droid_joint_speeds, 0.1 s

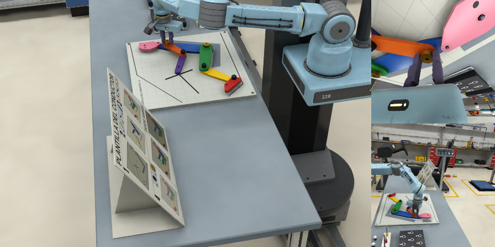R joints 94 81 -74 69 47 95 26, -292 -541 46, 0 1 -100, -56 -83 0, 23. Torso joints 523. Base. Camera 1469 -710 1061, -76 10 -64, 17 98 -5

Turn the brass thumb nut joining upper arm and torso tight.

[-0.02, 0.23, -0.38, -0.01, 0.12, 0.34, 1.90, 0.99, 0.006, 0.000, 0.000, 0.00]
